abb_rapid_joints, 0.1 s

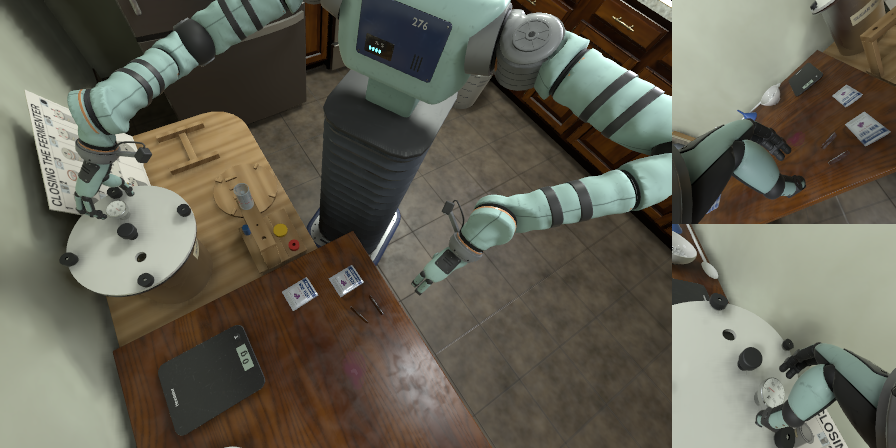R joints 50 46 -26 69 65 -82 49, 631 -361 277, -1 -1 -100, 99 -15 -1, 56, tips 13 5 105, 18 72 105, 4 73 105. L joints 63 87 -89 125 48 -44 79, 411 288 223, 0 0 -100, -97 26 0, 32, tips 13 -17 104, 17 -61 105, 3 -62 105. Torso joints 356. Base. Camera 696 170 868, -41 -16 -90, -50 87 7
T_ROB_R: MoveAbsJ [49.9,46.4,-26.2,69.4,65.4,-82.3,49.3], vmax, fine, tool0;
T_ROB_R: g_MoveTo 55.6;
T_ROB_R: Set_thumb [13.0,4.6,104.6];
T_ROB_R: Set_index [18.2,72.5,105.4];
T_ROB_R: Set_middle [3.5,73.1,105.4];
T_ROB_L: MoveAbsJ [63.1,86.5,-88.8,125.4,48.5,-44.2,78.9], vmax, fine, tool0;
T_ROB_L: g_MoveTo 32.4;
T_ROB_L: Set_thumb [12.5,-16.7,104.4];
T_ROB_L: Set_index [17.5,-61.4,105.1];
T_ROB_L: Set_middle [3.3,-62.1,105.4];
Set_torso [356.1];
Set_base [0.0,0.0,0.0];

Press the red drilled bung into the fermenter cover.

T_ROB_R: MoveAbsJ [46.4,47.6,-26.4,81.1,66.6,-88.0,56.9], vmax, fine, tool0;
T_ROB_R: g_MoveTo 58.0;
T_ROB_R: Set_thumb [13.1,3.9,104.5];
T_ROB_R: Set_index [18.1,74.3,105.3];
T_ROB_R: Set_middle [3.6,75.0,105.3];
T_ROB_L: g_MoveTo 32.8;
T_ROB_L: Set_thumb [12.5,-16.4,103.7];
T_ROB_L: Set_index [17.4,-61.3,105.0];
T_ROB_L: Set_middle [3.3,-62.3,105.4];
Set_base [0.2,0.1,0.0];
